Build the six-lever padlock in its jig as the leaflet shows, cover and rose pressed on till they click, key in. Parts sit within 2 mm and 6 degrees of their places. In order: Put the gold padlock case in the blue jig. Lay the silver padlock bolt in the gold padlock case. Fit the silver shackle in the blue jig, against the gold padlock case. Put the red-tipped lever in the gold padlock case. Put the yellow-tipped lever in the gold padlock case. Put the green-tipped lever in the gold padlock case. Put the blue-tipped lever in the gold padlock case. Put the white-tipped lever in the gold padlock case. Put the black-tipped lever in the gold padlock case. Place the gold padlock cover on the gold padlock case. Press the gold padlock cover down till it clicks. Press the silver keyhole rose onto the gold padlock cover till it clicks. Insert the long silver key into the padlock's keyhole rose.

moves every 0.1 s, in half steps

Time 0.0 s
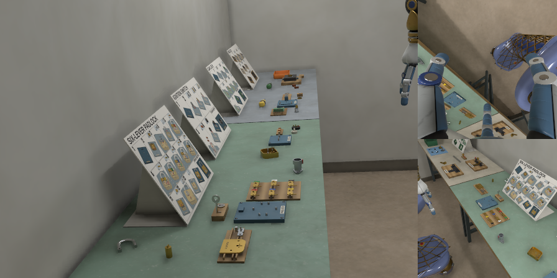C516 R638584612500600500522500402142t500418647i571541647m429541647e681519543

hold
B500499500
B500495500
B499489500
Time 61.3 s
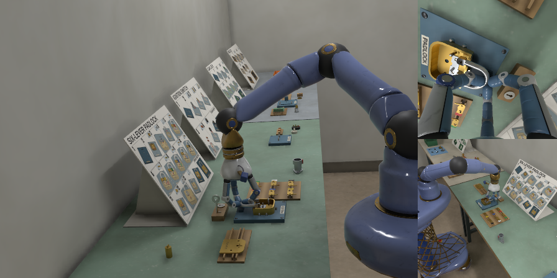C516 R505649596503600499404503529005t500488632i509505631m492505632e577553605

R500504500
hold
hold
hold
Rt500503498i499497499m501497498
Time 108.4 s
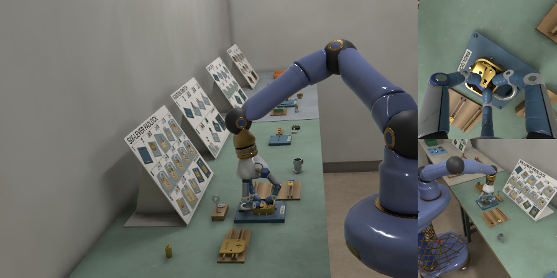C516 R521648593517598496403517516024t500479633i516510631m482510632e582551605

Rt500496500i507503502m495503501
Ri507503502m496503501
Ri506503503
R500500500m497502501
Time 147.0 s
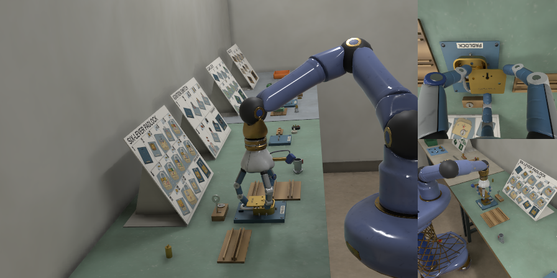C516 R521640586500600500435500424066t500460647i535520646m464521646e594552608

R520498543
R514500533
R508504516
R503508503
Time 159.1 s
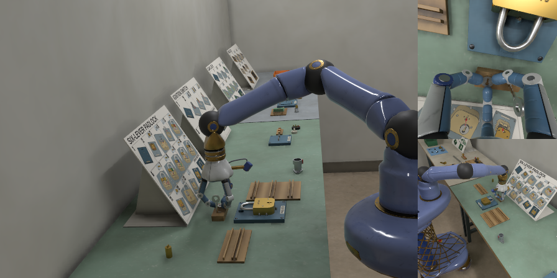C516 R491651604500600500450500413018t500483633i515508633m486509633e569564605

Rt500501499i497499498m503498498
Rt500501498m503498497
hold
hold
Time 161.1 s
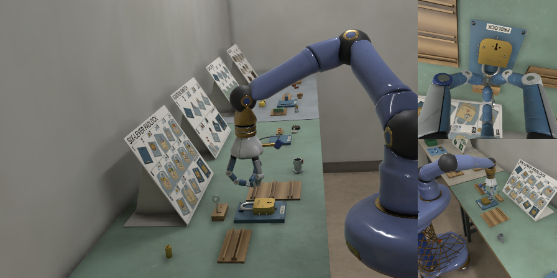C516 R516634596498600501449500414017t500483632i515508633m486508633e591546604

R569518477497500500500
R551530484
R531534490
R513532494
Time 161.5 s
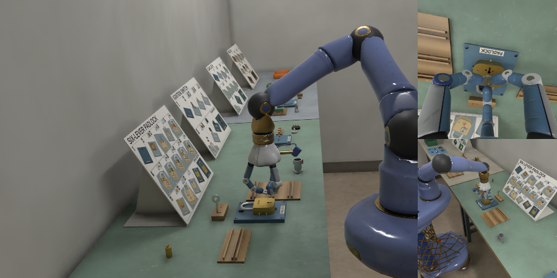C516 R525640593498600500449499414017t500483632i514508633m486508633e599544604

R505524496
R500514497
R502506499i498498498
R502502499
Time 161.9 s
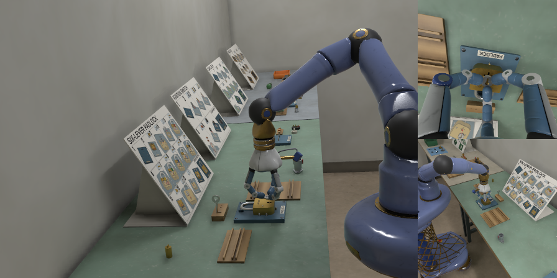C516 R526643593499600500449499414017t500483632i515508632m486508632e599546605

hold
hold
hold
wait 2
R502506499500504500500
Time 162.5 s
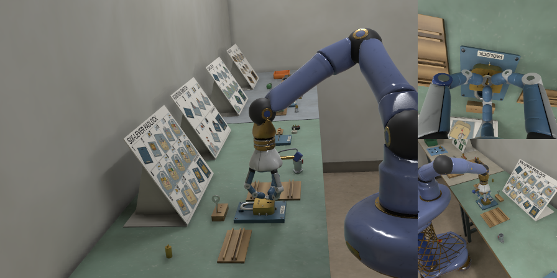C516 R526643593499600500449499414017t500483632i515508632m486508632e599546605

R502512496
R500512497500502500500
R500510500
R500508500m502499499
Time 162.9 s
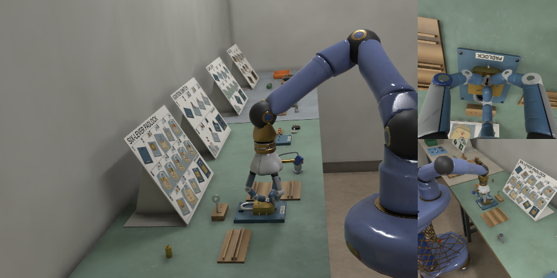C516 R526646592499600500447499415017t500483632i515508632m486508632e598547606

R500506500
R500504500
hold
hold
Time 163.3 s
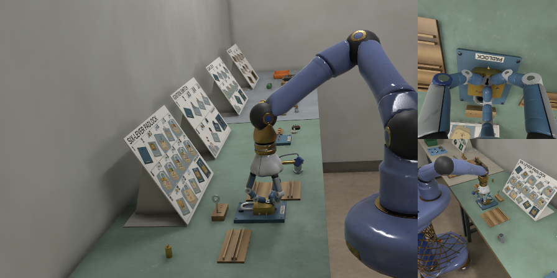C516 R526646592499600500447499415017t500483632i515508632m487508632e598547606

Rt500501499i498499499m501499499
Rt500501500i499500500m501500500
Rt500499500i501500500m499500500
Rt500498500i501501500m499501500
Rt500497500i502501500m498501500
Ri502502500m497501500
Ri502501500m498501500
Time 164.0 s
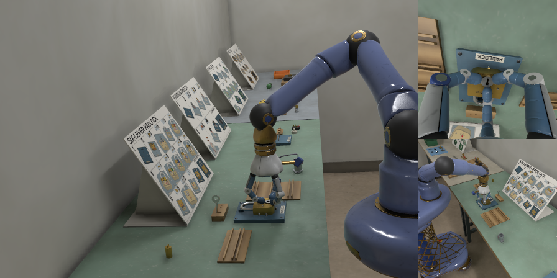C516 R526647592499600500447499415022t500480632i517509632m484509632e598547606

Ri501501500m498501500
Rm498501500
R500498500
hold
R500494500
R500490500502500499500
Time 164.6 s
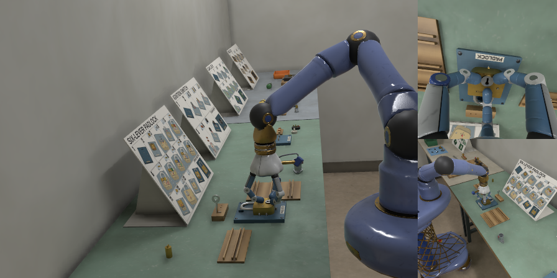C516 R526646592499600500447499415024t500480632i517509632m482510632e598547606

R502492499
R502494499500500497500
hold
hold
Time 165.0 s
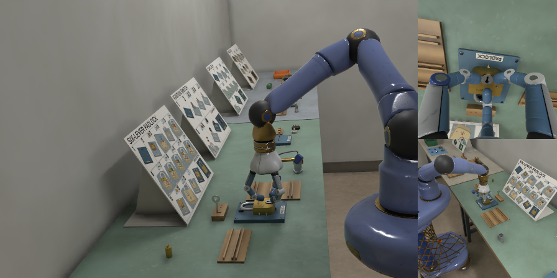C516 R526645592500600500447500415024t500480632i517509632m482510632e597546605

hold
Rt500505500i496498500m504498500
hold
Rm504498500
Rt500504500i496498500m504498500
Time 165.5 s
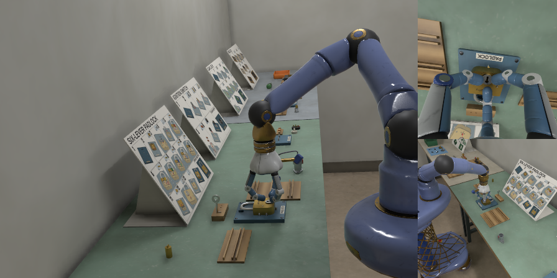C516 R526645592500600500447500415016t500484632i514508632m486508632e597546605

Ri496498500m504498500
Rt500503500m504498500
Rt500503498i495497497m506497496
Rt500501500i499500500m501499500
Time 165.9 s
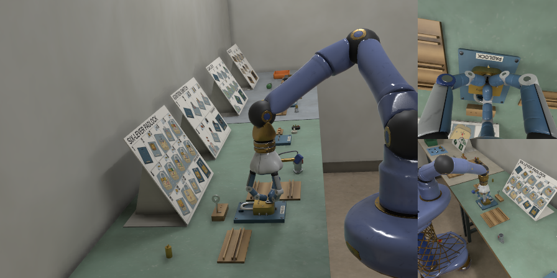C516 R526645592500600500447500415007t500488632i510506632m490506632e597546605

Rt500503498i495498497m505497497
Rt500507496i491495494m509495494
R500502500t500500501i500500501m501500500
R500504500i503502503m497502503
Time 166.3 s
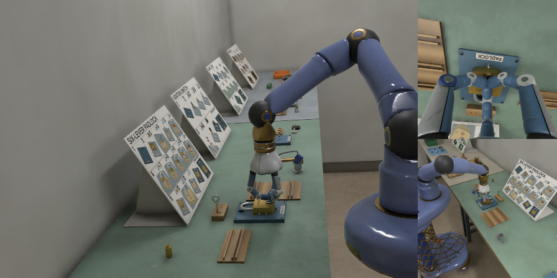C516 R526645592500600500447500415001t500491630i507504630m493503630e597546605

R500506500
R500508500
R500508500
R500508500
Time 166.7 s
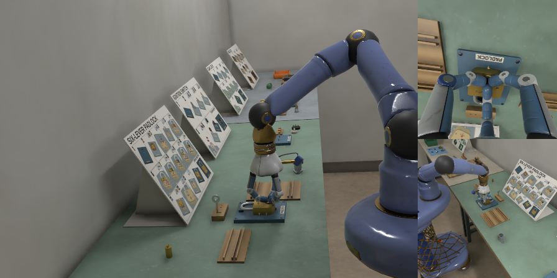C516 R526646592500600500447500415006t500489632i510506632m491505632e597546606

R500510500
Rm499501501
Rt500499501
hold
Rt500499502m498501502
R500502500t500492502i507504502m492505502
R498490501t500485502i513508502m485509502
R492476499t500479503i518510501m482511501
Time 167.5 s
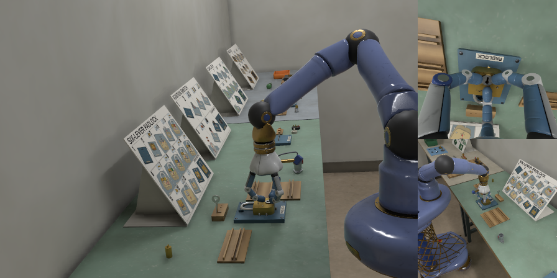C516 R526645592500600500447500415025t500479634i517510633m482510633e597546605

R482466500t500489500i510506500m490506500
R479470499t500498499i503502500m498501500
R483482501m502499500
R491492502t500503499i498499500
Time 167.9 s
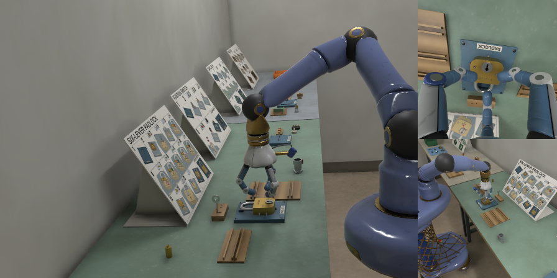C516 R522639592500600500447500415038t500473633i524514633m477514633e595544604

R496498501
hold
hold
hold
R494488499500498500500
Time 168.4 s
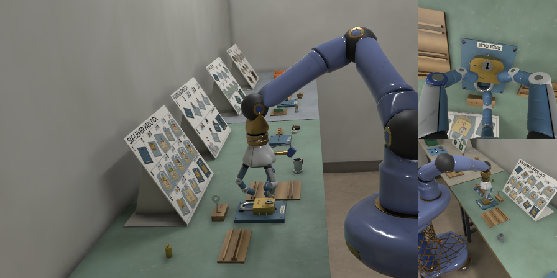C516 R522639592500600500447500415036t500474633i523513633m477513633e595545604

R486476499500492500500
R462474501500484500500
R434480502500478500500
R410492504500474500500
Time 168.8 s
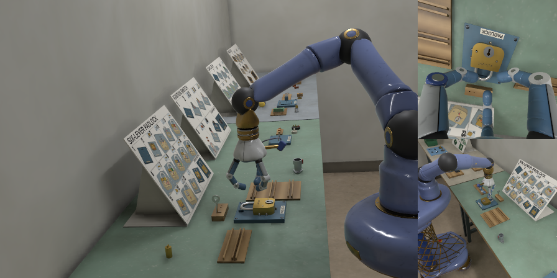C516 R513634592500600500457500410036t500474633i523513633m477513633e589546604

R400500505500472500500
R404502504500474500500
R419502502501476502500
R436502501501482502500
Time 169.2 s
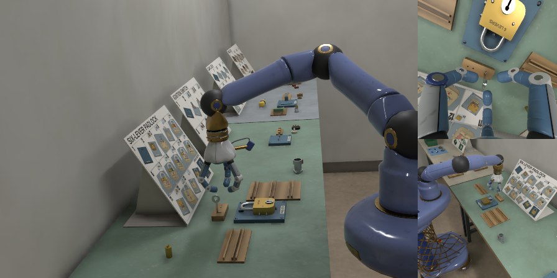C516 R493634593501600499476499403036t500474633i523513633m477513633e572554603

R450502502501486502500
R467504501501490502500
R484504500
hold
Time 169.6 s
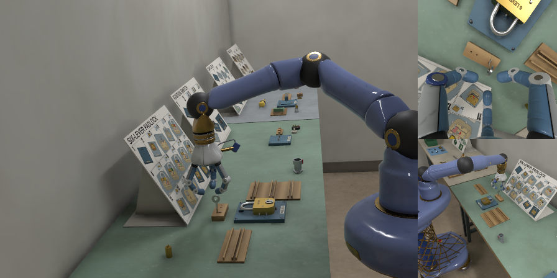C516 R486635593501600499483500401036t500474633i523513633m477513633e565558601

R498500501501500502500
hold
R500500500
hold
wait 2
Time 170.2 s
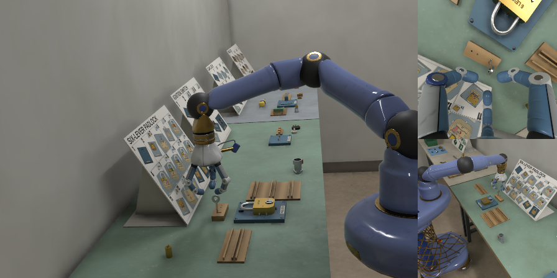C516 R485635593500600500483500401036t500474633i523513633m477513633e565558601

R509508498
R517516496
R516520497
R512520498
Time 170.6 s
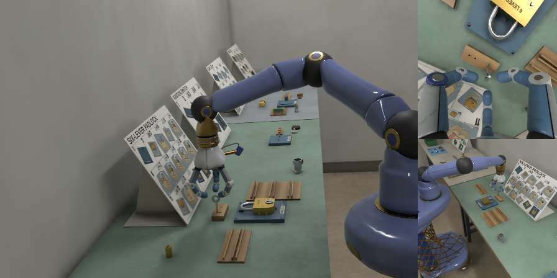C516 R488638593500600500483500401036t500474633i523513633m477513633e567558602

R504520499
R502520499
R500520500
R500518500
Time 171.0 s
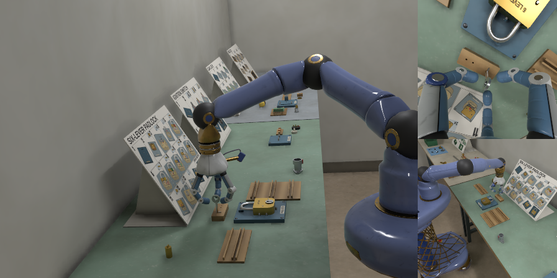C516 R489642593500600500483500401036t500474633i523513633m477513633e566560603

R500518500
R500518500
R500516500
R500512500
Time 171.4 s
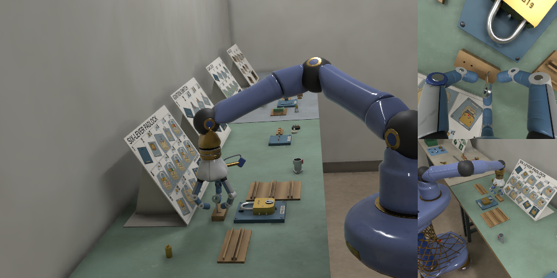C516 R488646593500600500483500401036t500474633i523513633m477513633e566562603

hold
hold
Rt500502500i497498500m503498500
Rt500504500i495497500m505497500
hold
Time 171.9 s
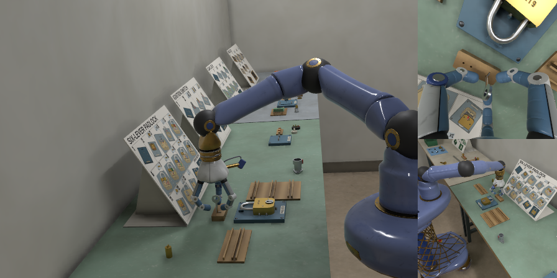C516 R488647593500600500483500401032t500476633i521512633m479512633e566562603

Rt500504500i495497500m505497500
Rt500503500i495497500m505497500
Rt500503500i495497500m505497500
Rt500503500i495497500m505497500
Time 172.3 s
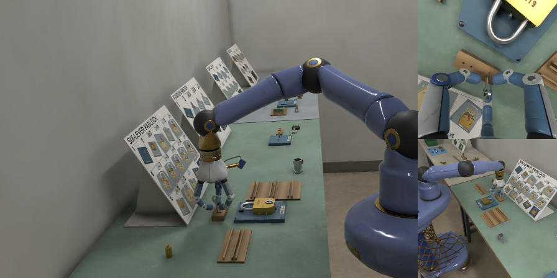C516 R488647593500600500483500401021t500480633i515509633m485509633e566562603

Rt500504500i495497500m505497500
Rt500504500i495497500m505497500
Rt500504500i495497500m505497500
Rt500505500i495497499m505497499
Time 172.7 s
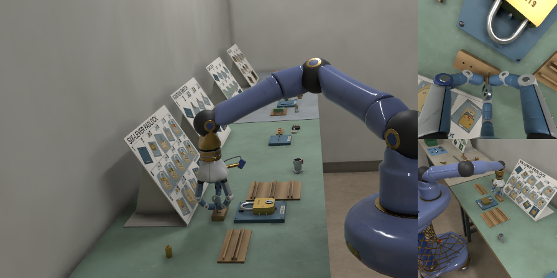C516 R488647593500600500483500401009t500484633i509506633m490506633e566562603

Rt500505500i495497499m505497499
Rt500505500i495497500m505497500
Rt500501499i498499499m501499499
Rt500502497i496498496m504498496
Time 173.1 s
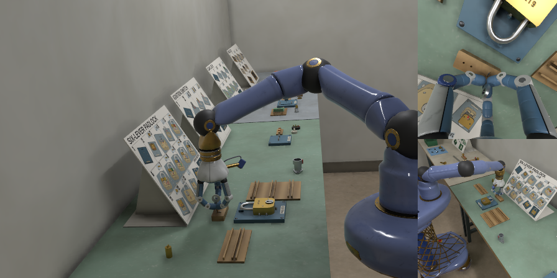C516 R488647593500600500483500401002t500488634i507504634m493504634e566562603

Rt500503496i494497494m506497494
hold
Rt500504498m506496496
Rt500503499i494498497m506497497
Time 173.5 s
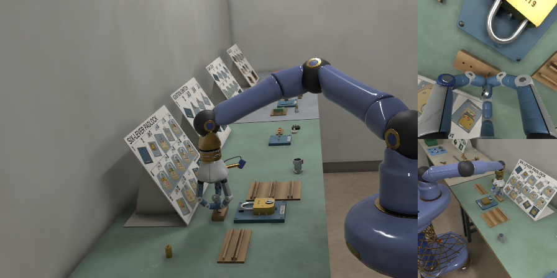C516 R488647593500600500483500401002t500488632i507503633m493504633e566562603

Ri495499497m505497497
hold
R500496500
R500482500
R500470500
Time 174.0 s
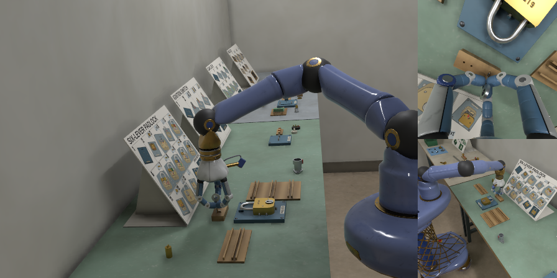C516 R488645593500600500483500401002t500488633i507503633m493504633e566561603

R502470499
R500478500
R500488500
hold
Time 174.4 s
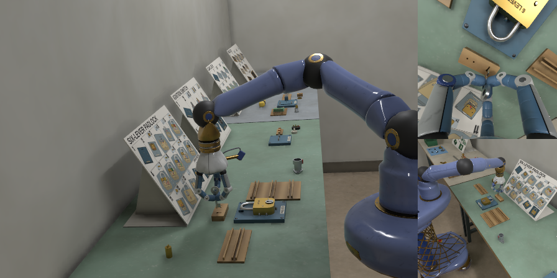C516 R489641593500600500483500401002t500488632i507503633m493504633e567559603

hold
hold
R502482499
R507464499
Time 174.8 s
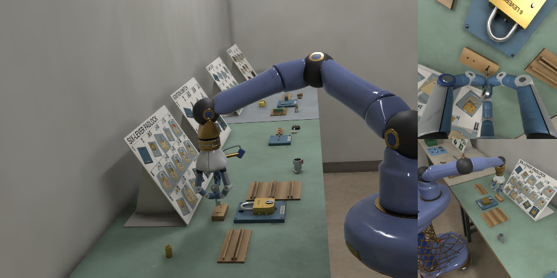C516 R489638593500600500483500401002t500488632i507503633m493504633e567558602

R531448500500502500500
R560440500502504499500
R587454498502504499500i494499496m505497496
R605476499500504500500i493499496
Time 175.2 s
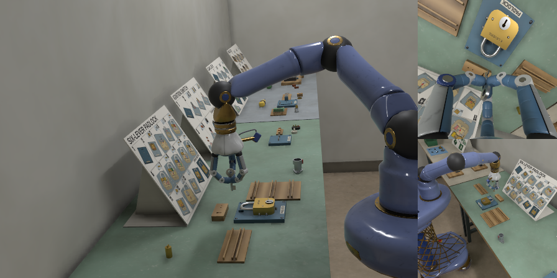C516 R503628592500600502480502402002t500488632i507503633m493504633e579549603

R604494500500504500500i493499495m506496495e596472509
R595506499500504497500t500504498i492498495
R574520499
R551532499499502498500
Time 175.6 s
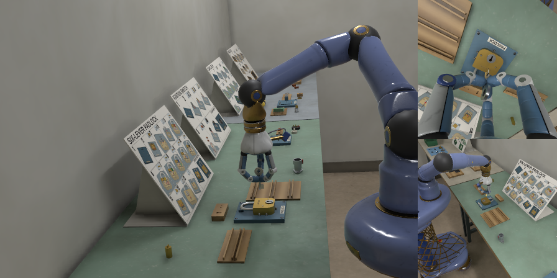C516 R522631592500600503478503402002t500488632i506503633m493504633e597543604

R530536499t500503498i492499495
R514532499499502498500
R506522498
R502514499
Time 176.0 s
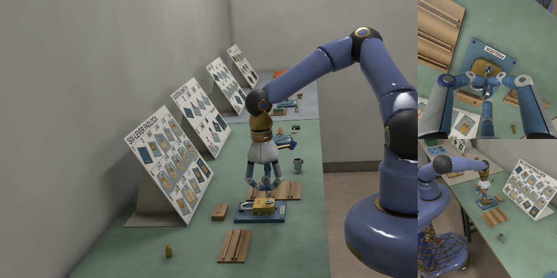C516 R525637592501600502477502403002t500488632i506503633m493504633e599545605

hold
R499502498
hold
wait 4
R502502499
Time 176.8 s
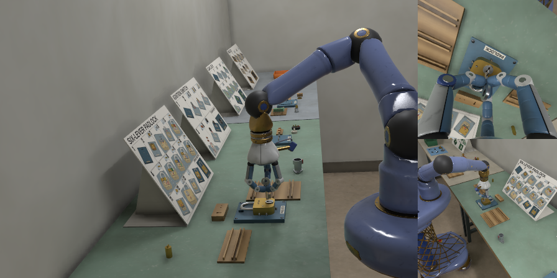C516 R525638592501600502477502403002t500488632i506503633m493504633e599546605

R503504497
R503504497
R502504499
hold
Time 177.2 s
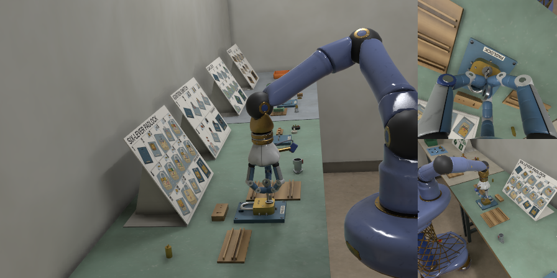C516 R525639592501600502477502403002t500488632i506503633m493504633e599546605

R500504500
R500506500
R500506500
R500506500
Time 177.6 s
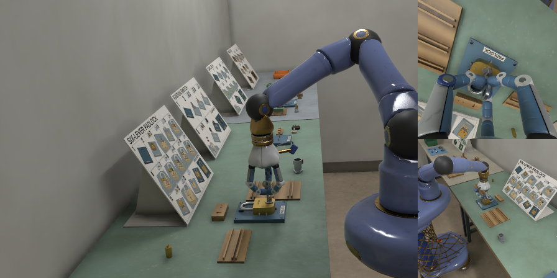C516 R525640592501600502477502403002t500488632i506503633m493504633e598546606

R500506500
R500504500
hold
hold
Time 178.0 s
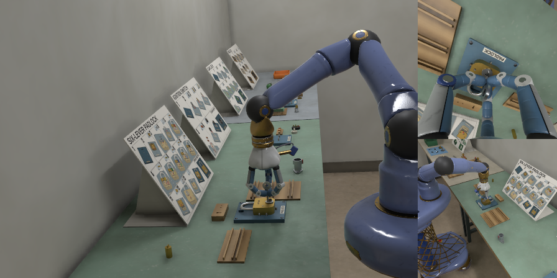C516 R525641592501600502477502403002t500488632i506503633m493504633e598547606

R500504500500498500500
R500510500
R500512500
R500512500
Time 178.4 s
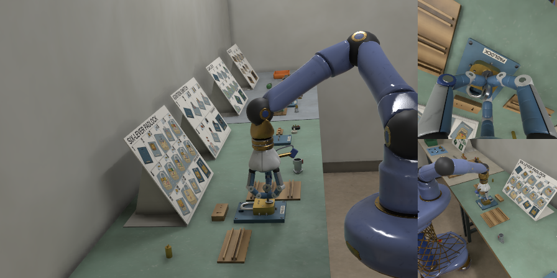C516 R525643592501600502478502402002t500488632i506503633m493504633e598548606

R502512499
R502512499
R500512500
R500510500
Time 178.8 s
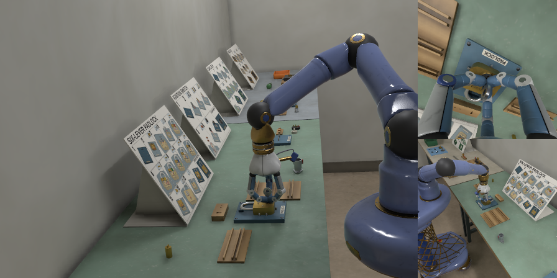C516 R525646592501600502478502402002t500488632i506503633m493504633e597549607

R500504500
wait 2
Rt500501500i496500498m503498498
Rt500501500i499500500m501500500
Rt500499500i501500500m499500500
Rt500498500i502501500m498501500
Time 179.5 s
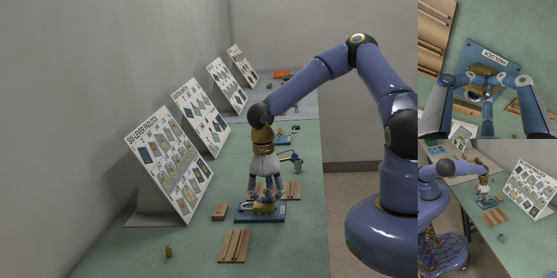C516 R525646592501600502478502402003t500488633i507504633m493505633e597549607

Rt500497500i503501500m497501500
Rt500497500i503502500
Rt500492500i511506500m491505500
Rt500487500i517510499m487507500
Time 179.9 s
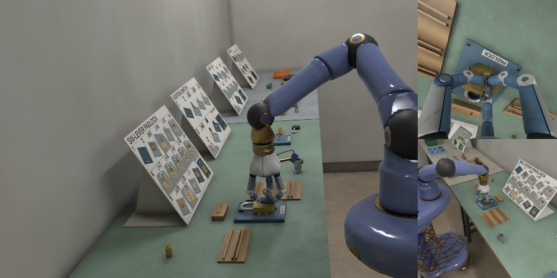C516 R525646592501600502478502403011t500484633i510506633m490506633e597549607

Rt500488501i515509500m487508500
Rt500494500i508505500
hold
Rm498501500
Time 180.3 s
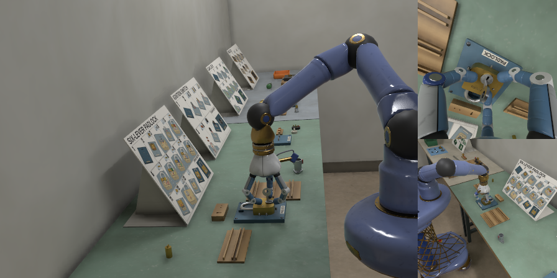C516 R525646592501600502478502403038t500473633i524514632m478513633e597549607

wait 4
R500498500
hold
hold
R500498500
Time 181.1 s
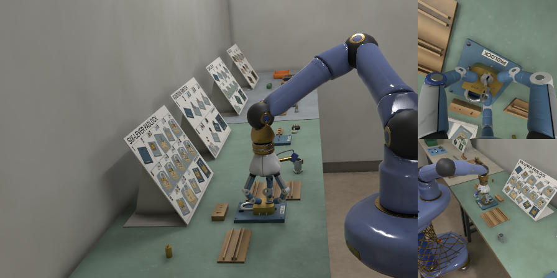C516 R525646592501600502478502403038t500473633i524514632m476514633e597549607

hold
R500498500
R500490500
R500476500
